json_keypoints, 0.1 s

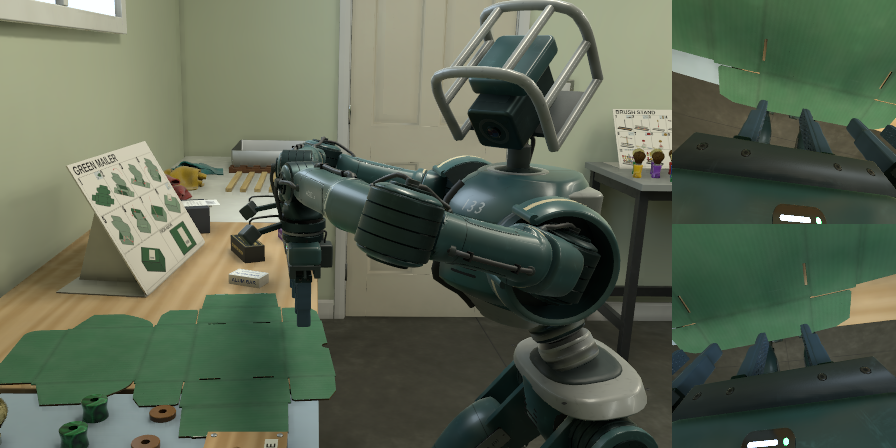R 398 -42 90, 0 0 -100, 2 -100 0, 46. L 396 87 89, 0 0 -100, 0 -100 0, 46. Base. Camera 462 1113 481, -11 -97 -23, -99 11 2
{"right": {"points": [398.2, -42.1, 209.5, 397.4, -8.9, 89.6, 398.5, -74.7, 89.5]}, "left": {"points": [396.1, 87.2, 209.2, 395.8, 54.3, 89.2, 395.8, 120.0, 89.2]}, "base": [0.0, 0.0, 0.000]}

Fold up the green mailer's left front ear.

{"right": {"points": [398.2, -42.1, 183.0, 397.4, -8.9, 63.1, 398.5, -74.8, 62.9]}, "left": {"points": [397.2, 87.0, 181.6, 396.8, 54.1, 61.7, 396.8, 119.8, 61.6]}, "base": [-0.1, -0.1, 0.000]}
